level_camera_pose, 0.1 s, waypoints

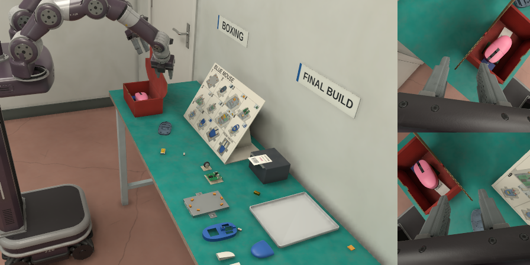R -110 666 1571, 6 84 53, 99 1 -12, 46. L -244 668 1879, 45 84 -31, -58 0 -82, 45. Base. Camera 1698, 3 52 85, 100 -6 0
R473666643506584553599501488046 L439667720545584469442500418045 B500500500

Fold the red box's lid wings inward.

R473671645506584553599501488046 L441672718545584469443500418045
